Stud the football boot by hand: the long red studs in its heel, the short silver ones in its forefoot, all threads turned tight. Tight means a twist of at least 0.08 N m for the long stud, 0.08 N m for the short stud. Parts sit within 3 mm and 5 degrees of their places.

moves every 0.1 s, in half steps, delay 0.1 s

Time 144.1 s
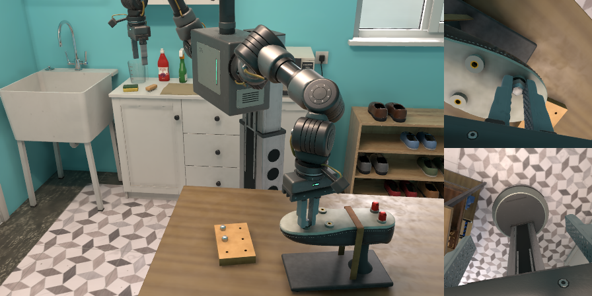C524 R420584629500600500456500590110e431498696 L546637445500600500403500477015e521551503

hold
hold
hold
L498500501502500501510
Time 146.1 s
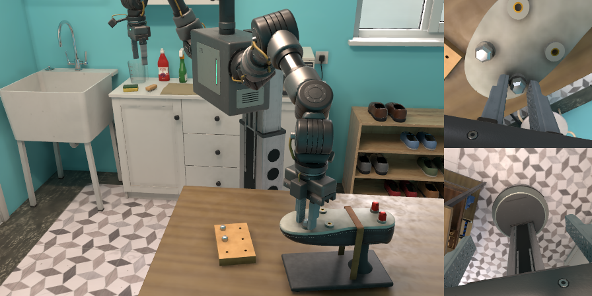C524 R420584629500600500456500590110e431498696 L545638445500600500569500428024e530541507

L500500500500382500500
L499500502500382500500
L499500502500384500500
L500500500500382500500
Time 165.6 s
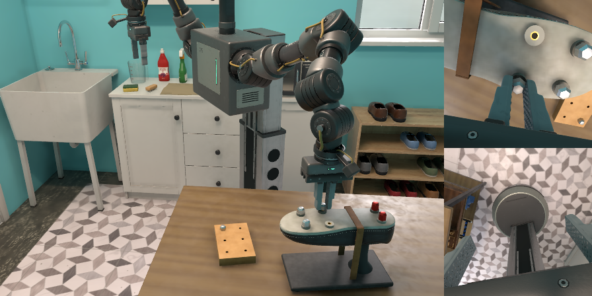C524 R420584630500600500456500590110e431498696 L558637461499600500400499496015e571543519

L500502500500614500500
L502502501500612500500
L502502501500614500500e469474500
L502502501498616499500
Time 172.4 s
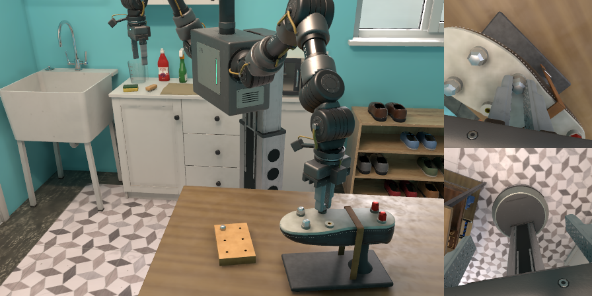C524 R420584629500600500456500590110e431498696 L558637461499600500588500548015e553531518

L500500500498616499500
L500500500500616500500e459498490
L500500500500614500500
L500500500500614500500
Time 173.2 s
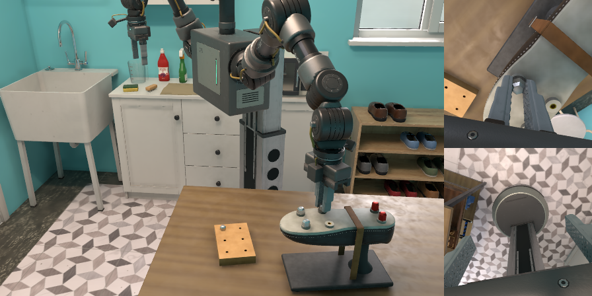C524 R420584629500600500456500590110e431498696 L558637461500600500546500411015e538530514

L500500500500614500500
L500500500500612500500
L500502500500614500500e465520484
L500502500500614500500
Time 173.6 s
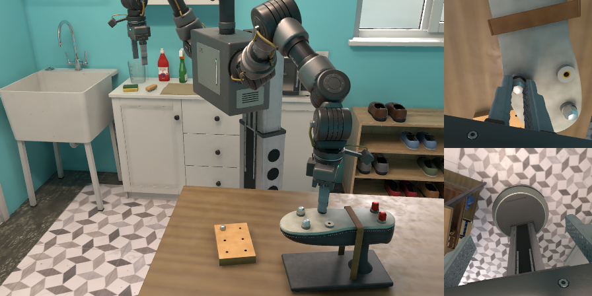C524 R420584629500600500456500590110e431498696 L558637461500600500464500407015e531533512

L500502500500612500500
L500502500500606500500
L500502500500568500500
hold
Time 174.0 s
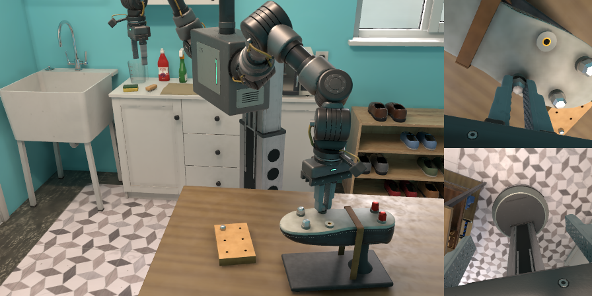C524 R420584629500600500456500590110e431498696 L558637461500600500405500469015e525537509

L500502500500504500500
hold
hold
L500502500500498500510
L500502500500498500509
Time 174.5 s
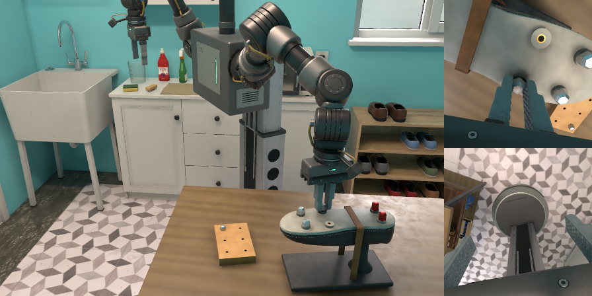C524 R420584629500600500456500590110e431498696 L558637461500600500403500474015e525538508

hold
hold
L500498500500492500500
L500498500500452500500
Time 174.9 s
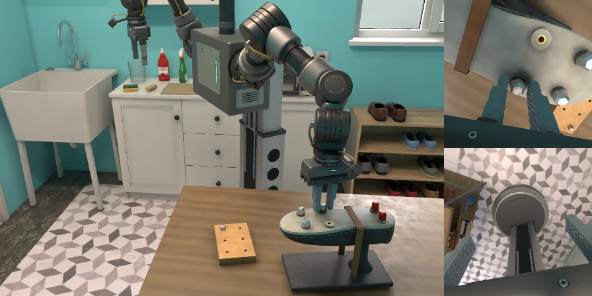C524 R420584629500600500456500590110e431498696 L558637460500600500404500473024e525538508

L500498500500408500500
L501500502500386500500
L501500502500382500500
L500498500500382500500
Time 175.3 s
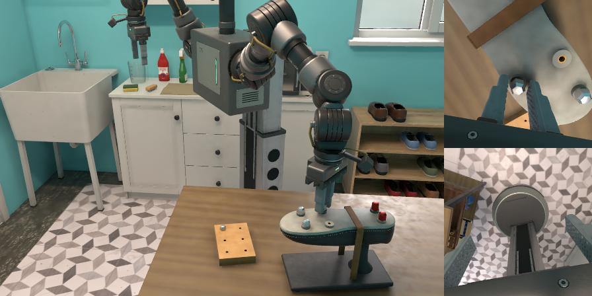C524 R420584629500600500456500590110e431498696 L558637461499600500441500419024e529535510

L500498500501384498500e521486512
L500500500501382498500
L498500499500382500500
L499498502500382500500
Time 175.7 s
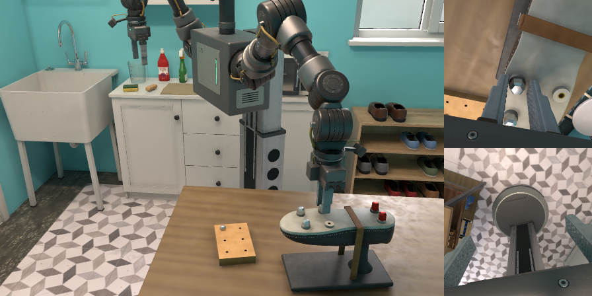C524 R420584629500600500456500590110e431498696 L558637460500600500524500403024e535532513

L501498502500382500500
L500500500500382500500
L500500500501382498500
L500500500501382498500e527498508
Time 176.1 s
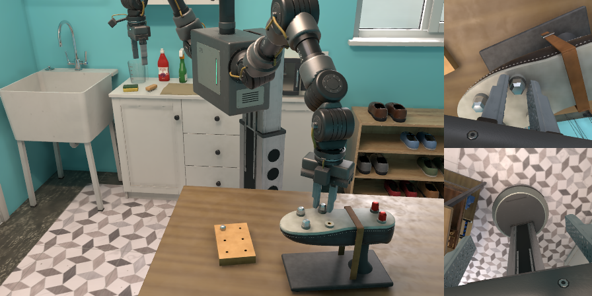C524 R420584629500600500456500590110e431498696 L559637461499600500584501446024e543530516

L500500500500384500500
L500500500500384500500
L500498500500382500500
L500498500501382498500
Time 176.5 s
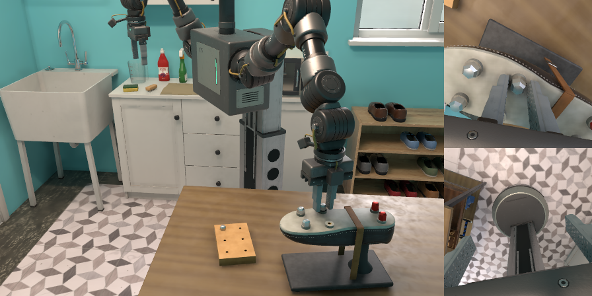C524 R420584629500600500456500590110e431498696 L558637461499600500595501530024e550530517

L500500500501382498500
L500500500500382500500e528512504
L500500500500384500500
L499500502500382500500
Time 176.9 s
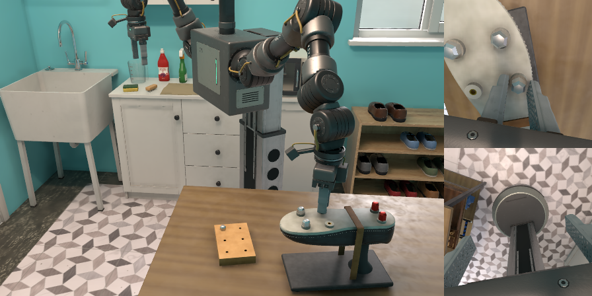C524 R420584629500600500456500590110e431498696 L559637460500600500527500596024e558532519

L499500502500384500500
L500500500502384501500
L500498500502390501486
L500500500500432500500
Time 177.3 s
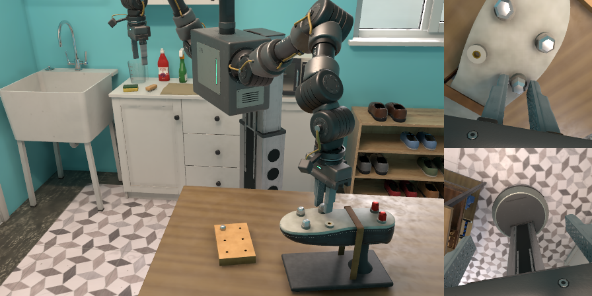C524 R420584629500600500456500590110e431498696 L559637460500600500445500583024e565537519

hold
L500500500500496500500
L500500500500508500500
L500500500500550500495e482484499
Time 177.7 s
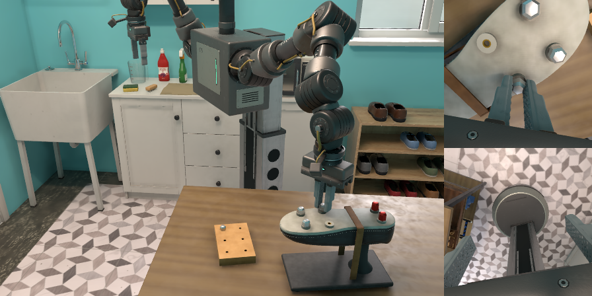C524 R420584629500600500456500590110e431498696 L558637461500600500429500570015e567539519

L500500500500596500504
L500500500499618498500
L500500500499620498500
L500500500500618500500
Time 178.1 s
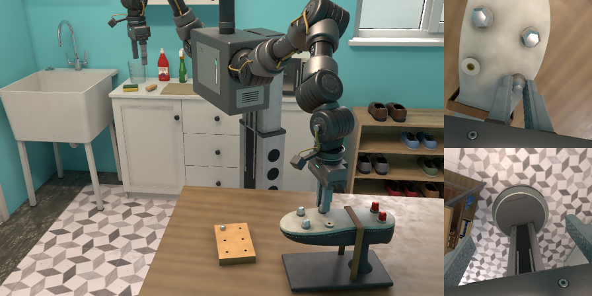C524 R420584629500600500456500590110e431498696 L558637461500600500490500599015e562535519

L500500500500620500500
L500500500500618500500e462484495
L500500500500618500500
L500500500500622500500
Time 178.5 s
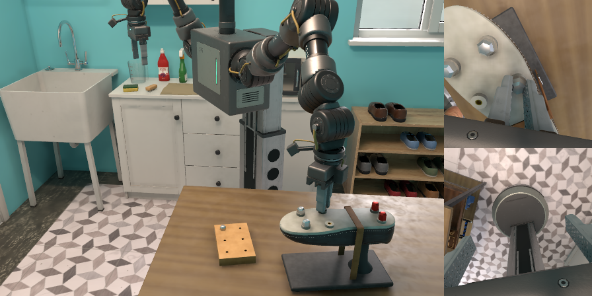C524 R420584629500600500456500590110e431498696 L558637461500600500570500571015e555531518

L500500500500622500500
L500500500500620500500
L500500500500618500500
L500500500500620500500e461500491
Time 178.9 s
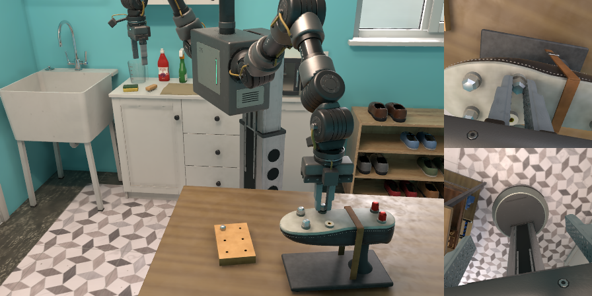C524 R420584629500600500456500590110e431498696 L558637461500600500600500501015e547530517

L500500500499620502500
L500500500499618502500
L500500500500620500500
L500500500500620500500
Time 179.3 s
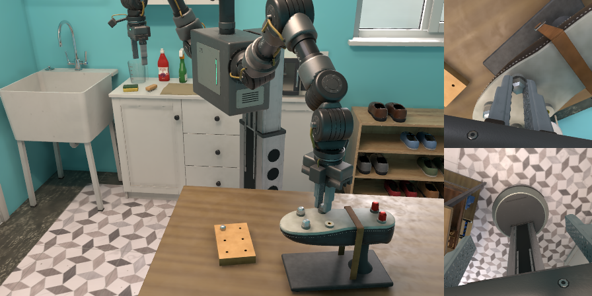C524 R420584629500600500456500590110e431498696 L558637461500600500555500416015e540530515

L500502500500620500500e461514485
L500502500500620500500
L500502500500620500500
L500502500500620500500
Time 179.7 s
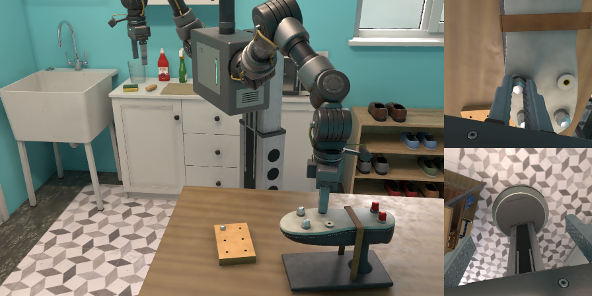C524 R420584629500600500456500590110e431498696 L558637461500600500469500405015e532533512

L500502500500620500500
L500502500500618500500
L500502500500612500500
L500502500500570500500
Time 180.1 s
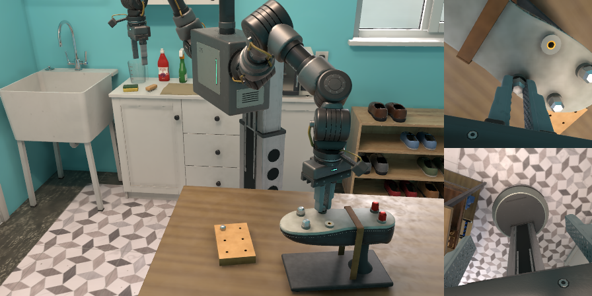C524 R420584629500600500456500590110e431498696 L558637461500600500407500463015e526537509

L500502500500526500500
hold
hold
L500502500500500500510
L500502500500500500509
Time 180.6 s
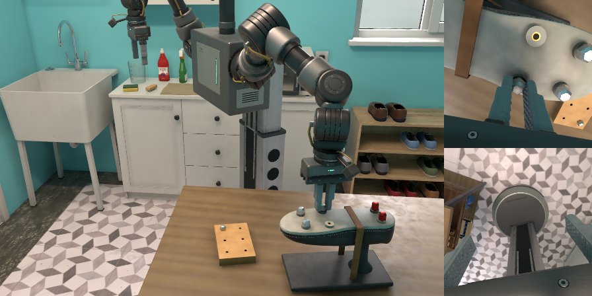C524 R420584629500600500456500590110e431498696 L558637461500600500401500484015e524539508

hold
hold
L502498501500490500500
L502498501500450500500
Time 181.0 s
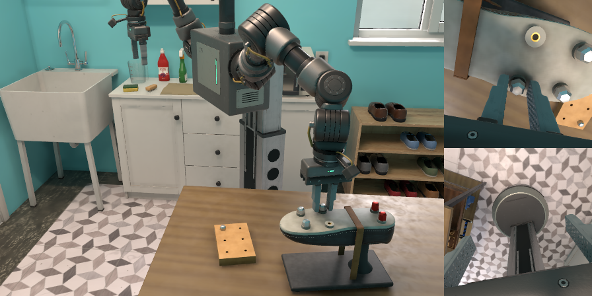C524 R420584629500600500456500590110e431498696 L558638461500600500401500484024e524539508

L500498500500408500500
L500500500500386500500e521480512
L499500502500382500500
L499500502500382500500
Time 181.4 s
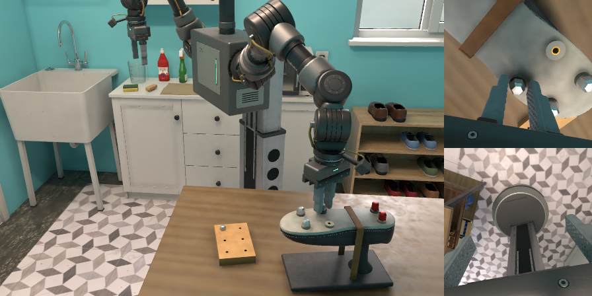C524 R420584629500600500456500590110e431498696 L559637460500600501425500433024e528536510

L500498500500382500500
L500498500500382500500
L500500500501384498500
L499500502501384498500
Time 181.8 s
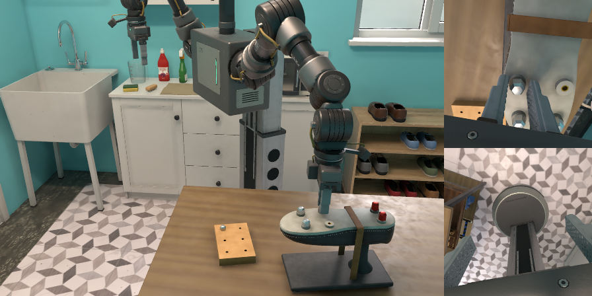C524 R420584629500600500456500590110e431498696 L559637460499600500493500400024e535532513

L498498499500384500500
L500498500498384499500e528494510
L500498500500382500500
L500500500500384500500
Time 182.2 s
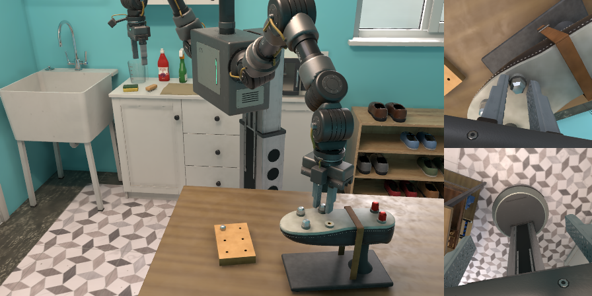C524 R420584629500600500456500590110e431498696 L558637461500600500579500438024e542530515

L500500500501382498500
L500500500501384498500
L500498500500384500500
L500500500500382500500
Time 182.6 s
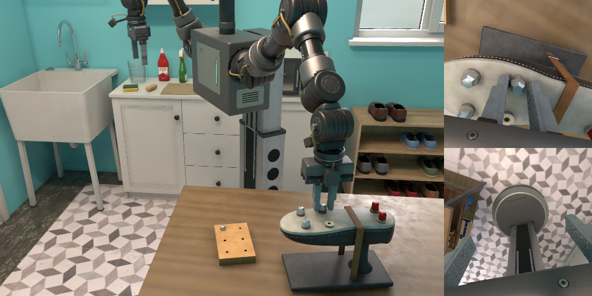C524 R420584629500600500456500590110e431498696 L558637460500600500598500520024e549530517

L499500502500382500500e528510504
L500500500500382500500
L500500500500384500500
L500500500502382501500
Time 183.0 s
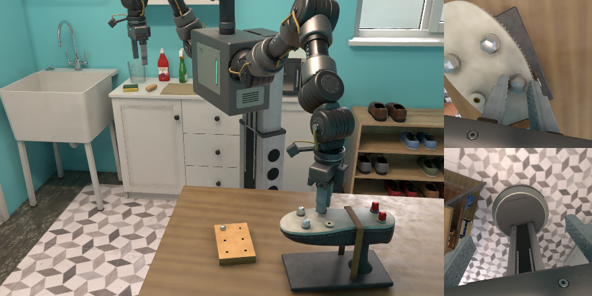C524 R420584629500600500456500590110e431498696 L558637461500600500547500588024e557532519

L499500502502384501500
L499500502501384498500
L500498500501390498486e523518500
L500498500500432500500
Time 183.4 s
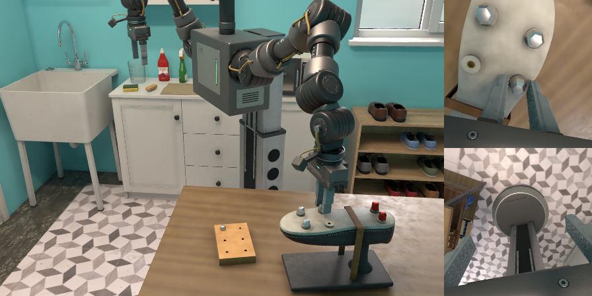C524 R420584629500600500456500590110e431498696 L559638461500600500462500593024e564536519

L500500500500474500500
hold
L500500500500508500500
L500500500500550500495
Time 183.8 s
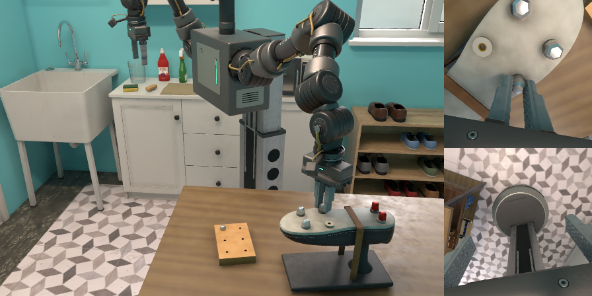C524 R420584629500600500456500590110e431498696 L558637461500600500436500577015e566538519

L500500500500594500504
L500500500500614500500
L500500500500618500500e464478496
L500500500500618500500
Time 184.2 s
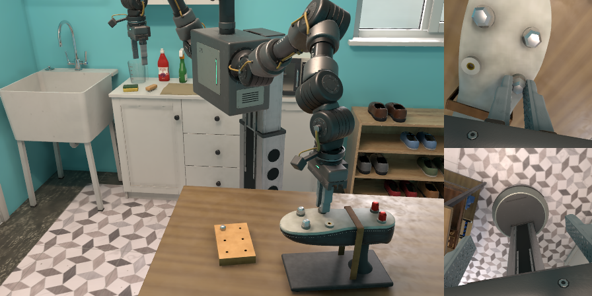C524 R420584629500600500456500590110e431498696 L558637461500600500488500599015e562535519

L500500500498618499500
L500500500498618499500
L500500500500618500500
L500502500500618500500e460490493
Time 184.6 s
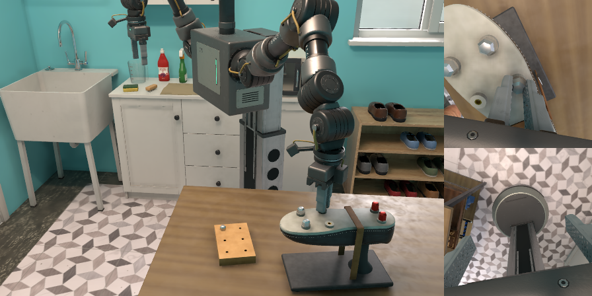C524 R420584629500600500456500590110e431498696 L558637461500600500569500572015e555531518

L500502500500618500500
L500502500500618500500
L500502500500618500500
L500502500500616500500
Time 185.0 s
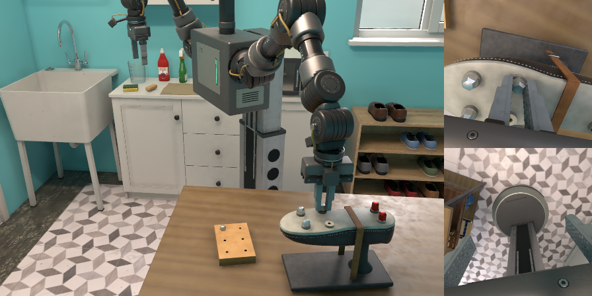C524 R420584629500600500456500590110e431498696 L558637461500600500600500504015e546530516

L500502500500618500500
L500502500500620500500
L500502500500618500500e462510487
L500502500500618500500
